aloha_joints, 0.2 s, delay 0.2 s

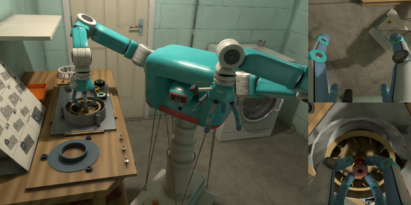R joints 117 76 -107 111 -67 76 0, 436 -293 85, 0 0 -100, -64 -77 0, 32, tips 0 -23 123, 23 0 123, 0 23 123, -23 0 123. L joints 105 75 -65 109 -62 105 -27, 394 261 209, 0 0 -100, 0 -100 0, 126, tips 0 73 123, 73 0 123, 0 -73 123, -73 0 123. Torso joints 340. Base. Camera 1054 435 603, -75 -46 -47, -55 83 6
[1.829, 1.303, -1.131, 1.910, -1.083, 1.827, -0.471, 1.00, 0.000, 0.073, 0.123, 0.073, 0.000, 0.123, 0.000, -0.073, 0.123, -0.073, 0.000, 0.123, 2.049, 1.327, -1.863, 1.945, -1.173, 1.320, 0.008, 0.26, 0.000, -0.023, 0.123, 0.023, 0.000, 0.123, 0.000, 0.023, 0.123, -0.023, 0.000, 0.123, 0.340, 0.000, 0.000, 0.000]

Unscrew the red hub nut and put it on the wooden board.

[1.832, 1.303, -1.130, 1.908, -1.082, 1.830, -0.471, 1.00, 0.000, 0.073, 0.123, 0.073, 0.000, 0.123, 0.000, -0.073, 0.123, -0.073, 0.000, 0.123, 2.129, 1.313, -1.965, 1.942, -1.139, 1.277, 0.940, 0.26, 0.000, -0.023, 0.123, 0.022, 0.000, 0.123, 0.000, 0.023, 0.123, -0.023, 0.000, 0.123, 0.338, 0.000, 0.000, 0.000]
